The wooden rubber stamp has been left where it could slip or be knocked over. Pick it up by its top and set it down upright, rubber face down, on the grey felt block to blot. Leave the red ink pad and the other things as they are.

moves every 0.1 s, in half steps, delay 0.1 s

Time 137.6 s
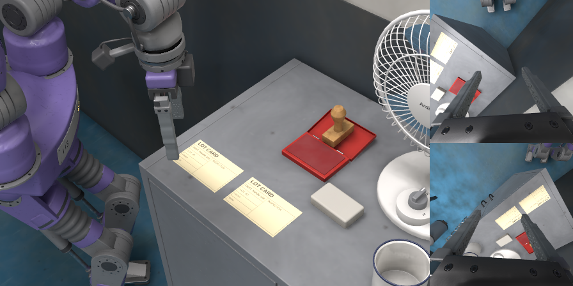C544 R467675436500600500505500600080e384624497 L484673540500600500505500600080e392625585

hold
R512506507502496497500
R530514520503490490500
R553524533505484484500
R571530546508478479500
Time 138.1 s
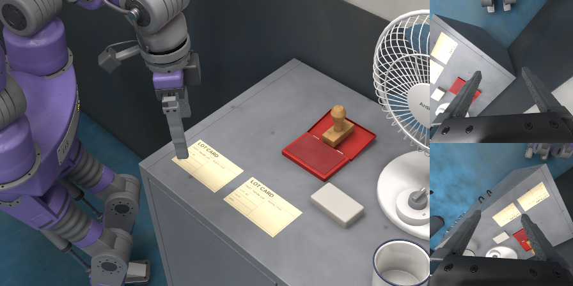C544 R471677439505600502500498600080e384624497 L484673540500600500505500600080e392625585

R581532552510474476500
R583532553508474475500
R583530553508474475500
R583530556511472474500
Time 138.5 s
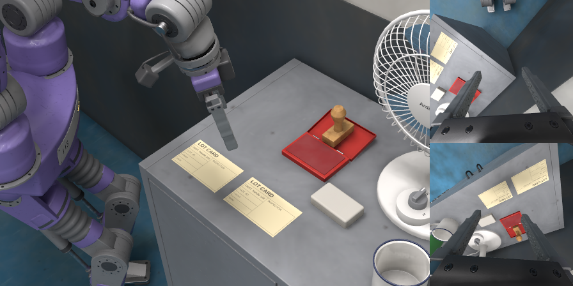C544 R491685452523597511478494597080e387624497 L484673540500600500505500600080e392625585

R583528556511472474500
R584528554508474475500
R583528553508474475500
R582530555511474474500
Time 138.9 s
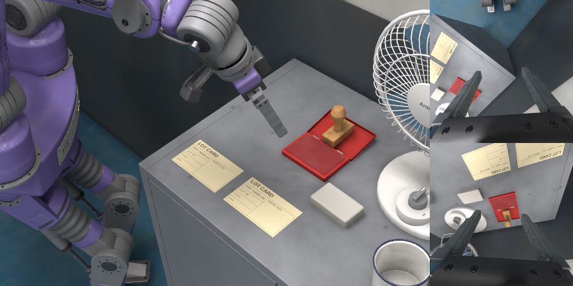C544 R509691463537590523458494590080e393626495 L484673540500600500505500600080e392625585

R579532555511474474500
R575536553510474476500
R566540550507476476500
R554540543508480479500
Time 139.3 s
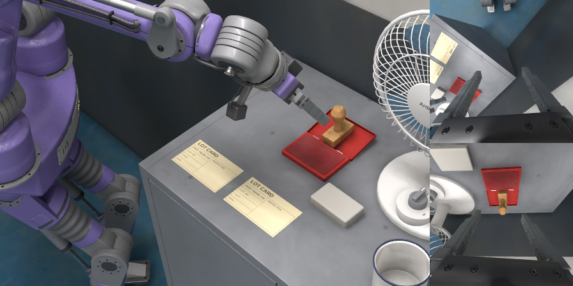C544 R525699475547580537440497580080e402630492 L484673540500600500505500600080e392625585

R537534531507484483500
R525526521504488489500
R512514512501494494500
R504504505
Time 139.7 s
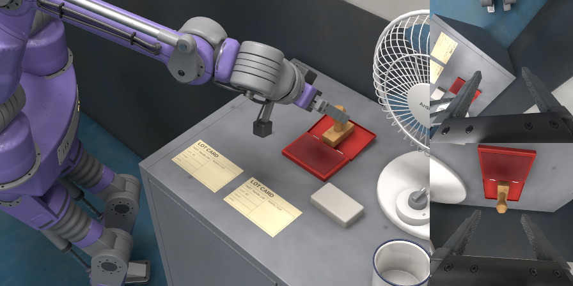C544 R531705480550575544433500574080e406633491 L484673540500600500505500600080e392625585

hold
hold
R502502501500500500488
R508512507
R517526515
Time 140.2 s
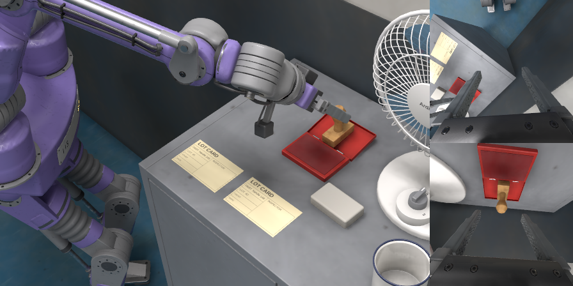C544 R531705480550574544433501574080e407633491 L484673540500600500505500600080e392625585

R525538524
R529542529503498499500
R527540525
R521532519500500500500
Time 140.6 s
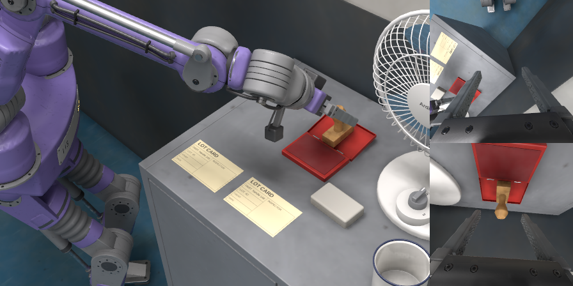C544 R537713486550574546433500574069e413637490 L484673540500600500505500600080e392625585

R514520513
R508512507
hold
R502502501
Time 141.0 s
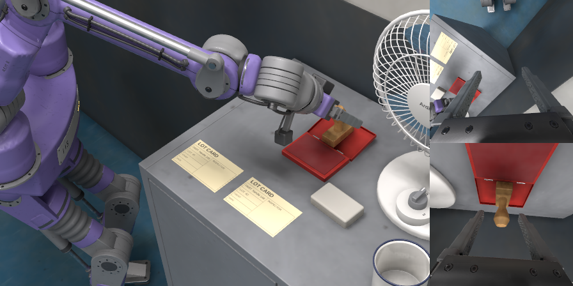C544 R539717488550574545433500574068e415638490 L484673540500600500505500600080e392625585

R500500500500500500460
R500500500500500500460
R500500500500500500460
R500500500500500500460
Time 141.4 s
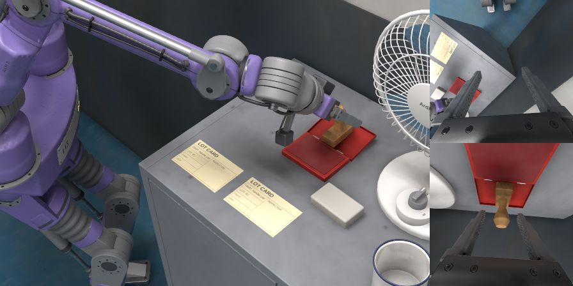C544 R540717488550574545433500574048e415638490 L484673540500600500505500600080e392625585

R500500500500500500460
R500500500500500500466
hold
hold
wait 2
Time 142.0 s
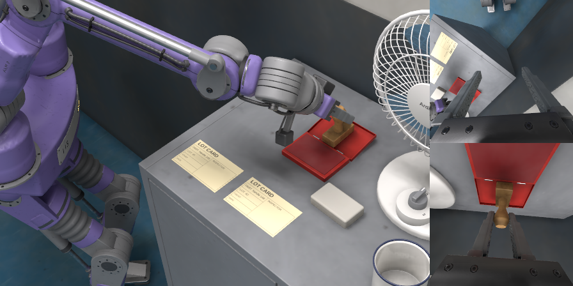C544 R540717488550574545433500574027e415638490 L484673540500600500505500600080e392625585

R500486500
R500474500500502500500
R499464490500510500500
R499460478500520500500
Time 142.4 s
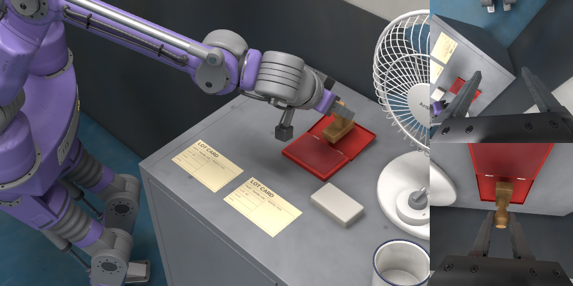C544 R540714488550574544434500575027e414638490 L484673540500600500505500600080e392625585

R499466469500530500500
R500476465500536500500
R499482462500538500500
R497486461500538500500
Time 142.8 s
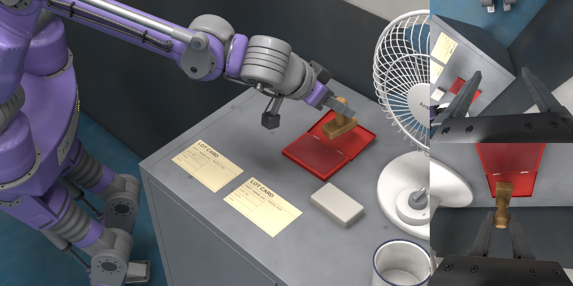C544 R539707480560574530456500590027e407633493 L484673540500600500505500600080e392625585

R497490461502536501500
R497492461501536503500
R497494461499538502500
R496494463499538502500
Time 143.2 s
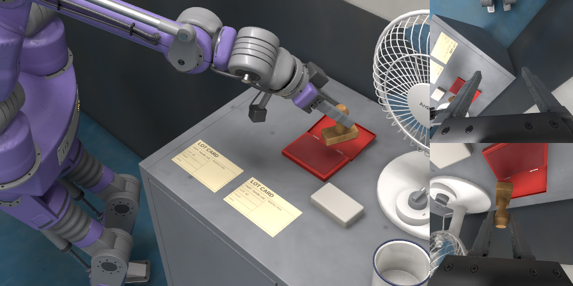C544 R539705471565575513482499598027e403631494 L484673540500600500505500600080e392625585

R496496463500536500500
R497496461500536500500
R495498460499538502500
R494500462499538502500
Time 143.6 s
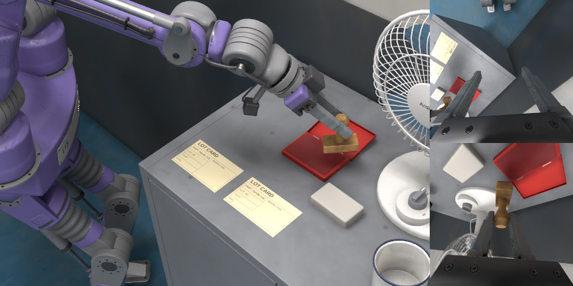C544 R538704464566575497506499600027e401630495 L484673540500600500505500600080e392625585

R494500462500538500500
R494500462502538501500
R493502461501536503500
R493504461499536502500
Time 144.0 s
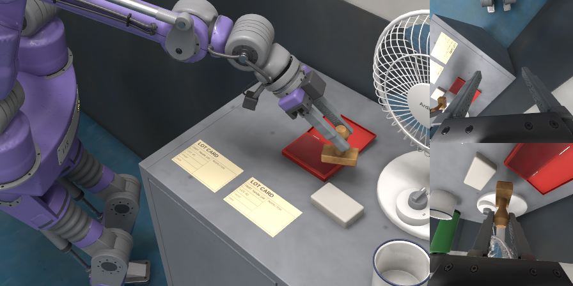C544 R536704455561576477536499593027e402630496 L484673540500600500505500600080e392625585

R492506463500538500500
R492506463500538500500
R492508463499538502500
R491510464501536503500
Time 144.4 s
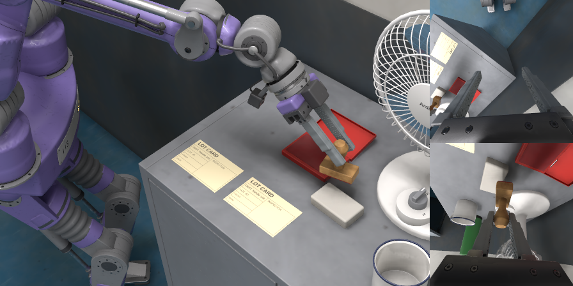C544 R535706447552576461560500580027e405631496 L484673540500600500505500600080e392625585

R492514470502532501500
R495516474500528500500
R495518481500520500500
R495516488499512502500
